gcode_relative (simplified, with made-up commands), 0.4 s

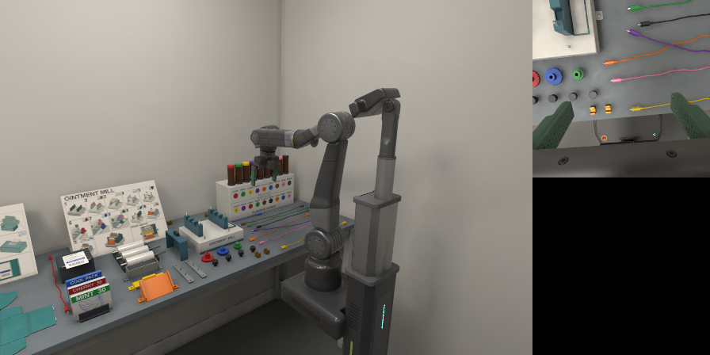R 444 2 312, 20 0 -98, 0 -100 0, 110. Base. Camera -720 867 732, 77 -58 -27, -60 -80 -1

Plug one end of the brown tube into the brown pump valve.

G91 G1 X-0.8 Y-0.1 Z-38.0
